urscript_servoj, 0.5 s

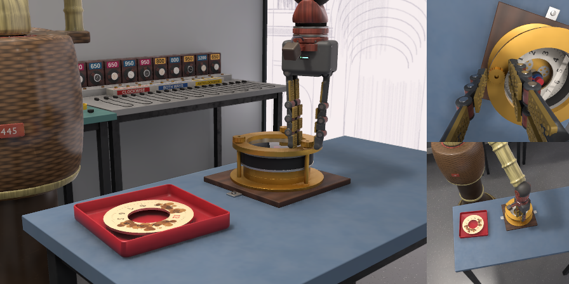R joints -45 47 27 62 0 44 -80, 529 506 109, -1 0 -100, -82 -57 1, 32. Torso joints 404. Camera 1341 -67 334, -88 41 -23, 43 90 -1
servoj([-0.7896, 0.8145, 0.4744, 1.0891, 0.0066, 0.7647, -1.3884])
rq_move(193)
set_torso([0.404])

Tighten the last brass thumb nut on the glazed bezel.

servoj([-0.7897, 0.8173, 0.4742, 1.0859, 0.0012, 0.7618, -2.3613])
rq_move(228)
